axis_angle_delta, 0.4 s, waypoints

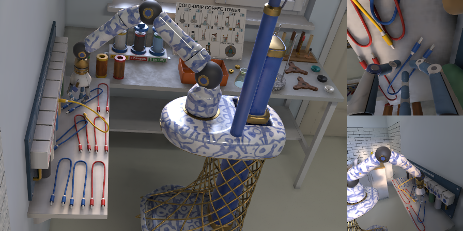R 569 -163 54, 1 -4 -100, 74 -67 4, 22, tips 0 -19 147, 16 10 146, -16 10 146. Base. Camera 508 1518 1253, -17 -79 -59, -98 11 14

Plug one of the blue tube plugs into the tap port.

position: 1.3 -0.4 -3.5; rotation: -0.28 -0.83 0.48 1.6; gripper: 2.2; thumb: 0.0 0.2 0.0; index: -0.1 0.0 0.0; middle: 0.1 -0.1 0.0
base: 0.0 0.0 0.0
